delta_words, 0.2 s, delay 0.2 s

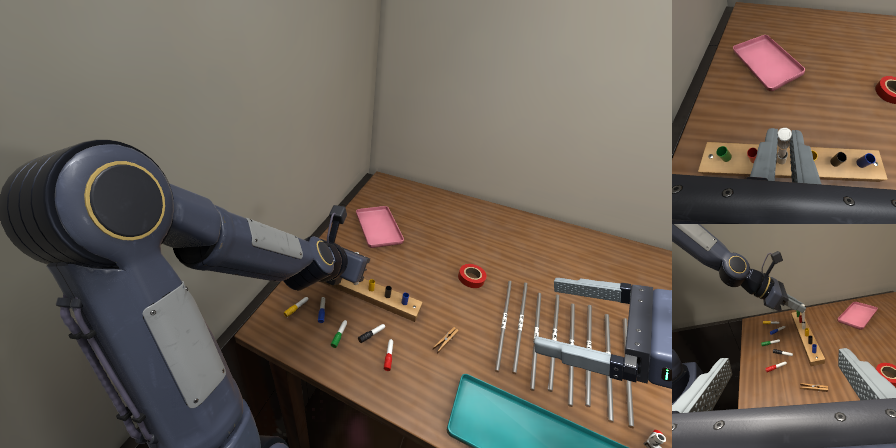R 291 386 277, -75 38 55, 60 1 80, 110. L 39 535 528, 39 63 67, 86 0 -50, 13. Camera 1447, 0 64 77, 100 0 0

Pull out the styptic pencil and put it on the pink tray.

R right 0 tipaway 0 L right 1 up 13 tipaway 0 close 13
